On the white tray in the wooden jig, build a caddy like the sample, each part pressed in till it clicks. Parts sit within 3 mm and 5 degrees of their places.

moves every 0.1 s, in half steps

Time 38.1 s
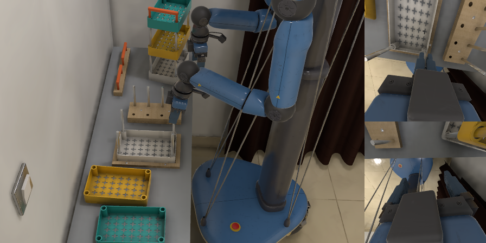C544 R523777616500600500485500599094e601723631 L499787550479598501501500600008e583733513

L502510499
L502512499
L502514499
L504518499
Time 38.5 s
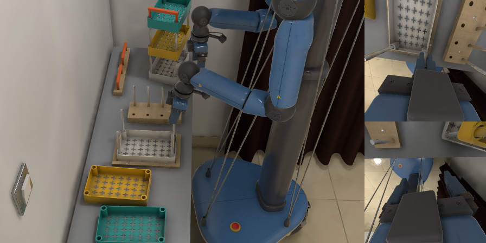C544 R523777616500600500485500599094e601723631 L499788550479598500502500600008e583733513

L503522497
L505528496
L498500501500500500500
hold
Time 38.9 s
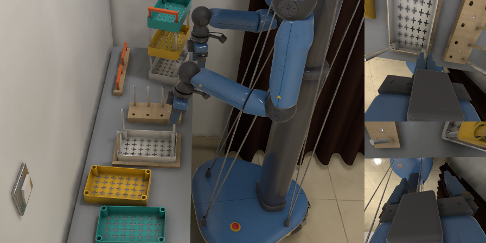C544 R523777616500600500485500599094e601723631 L499788550479598500501500600008e583733513

hold
hold
L502500499
hold
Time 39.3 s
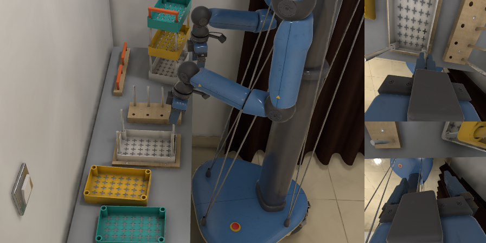C544 R523777616500600500485500599094e601723631 L499788550479598500502500600008e583733513

hold
hold
L500500500500500500513
hold
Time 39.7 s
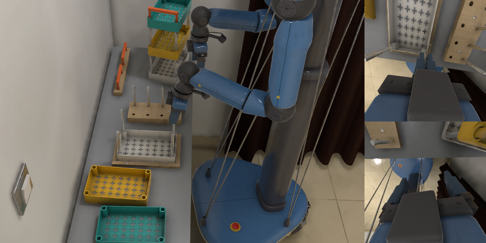C544 R523777616500600500485500599094e601723631 L499788550479598500502500600008e583733513

hold
hold
hold
hold
L500492500500500500508
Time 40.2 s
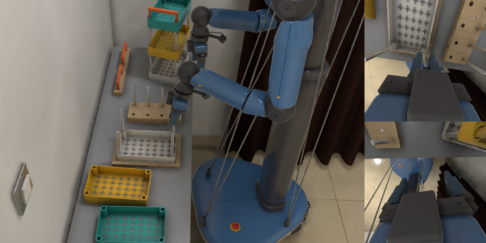C544 R523777616500600500485500599094e601723631 L499788550479598500502500600021e583733513

L500474500
L500452500
L499426498
L494412493500502500500
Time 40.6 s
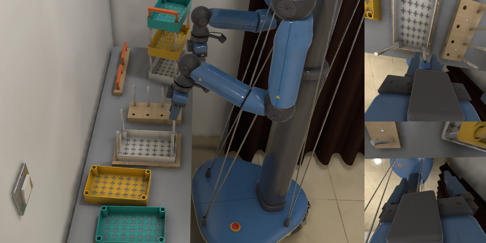C544 R523777616500600500485500599094e601723631 L499778549479598501502500600029e582733514

L480414483
L464438469499502498500
L446478451
L434514438500502500500
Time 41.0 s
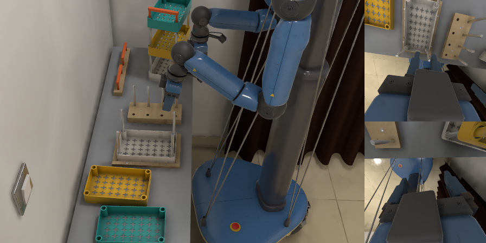C544 R523777616500600500485500599094e601723631 L492765543479598501503500600029e575734517

L428538434
L428548434
L430550433498502501500
L430550433
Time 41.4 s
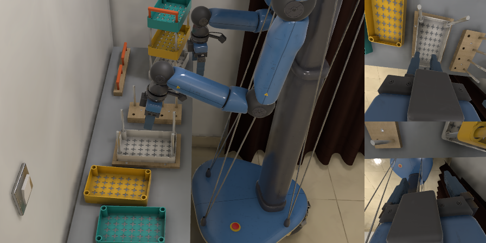C544 R523777616500600500485500599094e601723631 L476774528480598502505499600029e566733518

L428550434
L429550436500502500500
L429550436
L437556441499502502500
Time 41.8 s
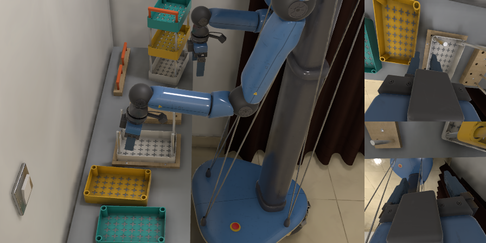C544 R523777616500600500485500599094e601723631 L461785513480598502506499600029e553731516

L454564457
L472562475
L488544489
L498524499
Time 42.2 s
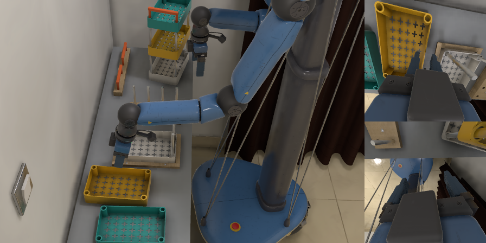C544 R523777616500600500485500599094e601723631 L454797506479598502507500600029e545728514

hold
hold
hold
hold
hold
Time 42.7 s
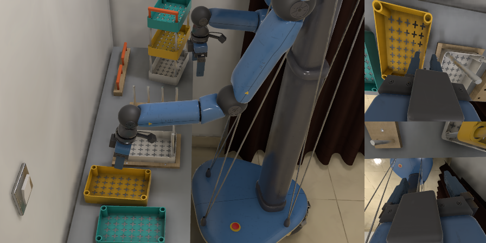C544 R523777616500600500485500599094e601723631 L454798507479598502507500600029e545728514

L501514502
L501532502
L500542500
L500544500
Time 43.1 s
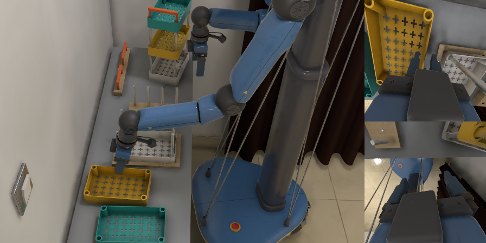C544 R523777616500600500485500599094e601723631 L454806507479598502507500600029e544728514

L502538499
L502528499
L500514500
hold
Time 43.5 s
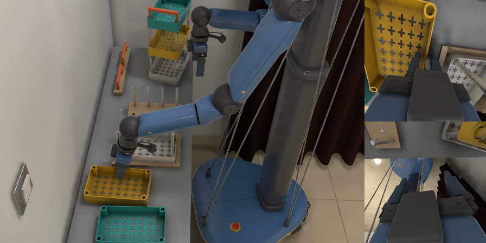C544 R523777616500600500485500599094e601723631 L454811507479598502507500600029e542727513

hold
L502500499499502498470
R500500500
L500500500500500500500
hold
